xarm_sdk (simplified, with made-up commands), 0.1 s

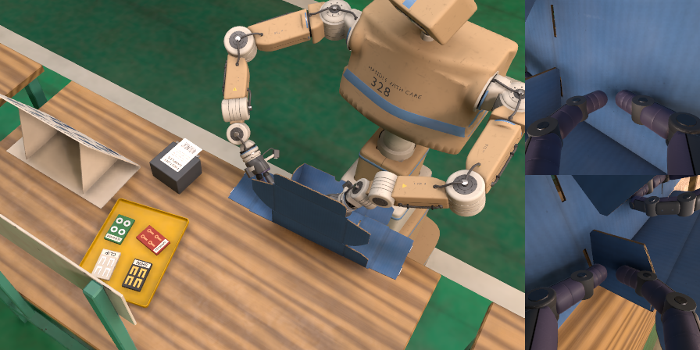R 463 -165 898, 21 79 -57, 15 55 82, 7, tips 0 -13 146, 0 11 146. L 425 -55 871, 17 -56 -81, -23 78 -58, 7, tips 0 11 144, 0 -12 147. Base. Camera 1230 369 2333, -46 -36 -81, -61 79 0
right.set_servo_cartesian([462.8, -164.8, 897.8, 124.9, 0.2, 165.0])
right.set_gripper_position(50)
right.move_thumb(0.0, -13.2, 145.9)
right.move_index(0.0, 10.8, 146.2)
left.set_servo_cartesian([424.9, -55.4, 871.1, -144.4, 0.3, -163.3])
left.set_gripper_position(45)
left.move_thumb(0.0, 10.9, 144.5)
left.move_index(0.0, -12.3, 146.6)
base.move(0.0, 0.0, 0.0)

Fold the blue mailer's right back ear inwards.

right.set_servo_cartesian([473.3, -131.2, 901.7, 125.4, 0.0, 164.6])
right.set_gripper_position(62)
right.move_thumb(0.0, -13.9, 146.5)
right.move_index(0.0, 12.1, 146.6)
left.set_servo_cartesian([421.6, -51.9, 861.4, -145.3, 0.0, -163.4])
left.set_gripper_position(231)
left.move_thumb(0.0, 38.6, 151.2)
left.move_index(0.0, -12.7, 146.7)
base.move(-0.1, 0.0, 0.0)
